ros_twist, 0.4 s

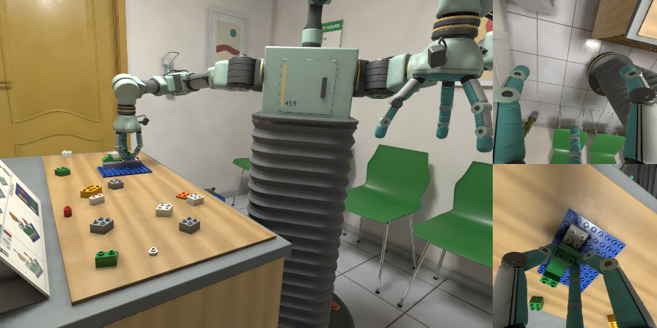R 121 -608 59, -5 -3 -100, 66 75 -6, 21, tips 0 -38 146, 7 4 145, -8 4 145. L 481 226 249, 0 0 -100, 0 -100 0, 142, tips 0 82 147, 71 -41 147, -71 -41 147. Base. Camera 1025 23 298, -95 -20 -23, -22 97 6

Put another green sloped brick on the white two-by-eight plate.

right_twist: {linear: {x: 0.000, y: 0.000, z: -0.007}, angular: {x: 0.00, y: 0.00, z: 0.00}}
right_gripper: {position: 0.006}
right_thumb: {thumb_x: 0.000, thumb_y: 0.000, thumb_z: 0.000}
right_index: {index_x: 0.000, index_y: 0.000, index_z: 0.000}
right_middle: {middle_x: 0.000, middle_y: 0.000, middle_z: 0.000}
left_twist: {linear: {x: 0.000, y: 0.000, z: 0.000}, angular: {x: 0.00, y: 0.00, z: 0.00}}
left_gripper: {position: 0.142}
left_thumb: {thumb_x: 0.000, thumb_y: 0.000, thumb_z: 0.000}
left_index: {index_x: 0.000, index_y: 0.000, index_z: 0.000}
left_middle: {middle_x: 0.000, middle_y: 0.000, middle_z: 0.000}
cmd_vel: {linear: {x: 0.000, y: 0.000}, angular: {z: 0.000}}
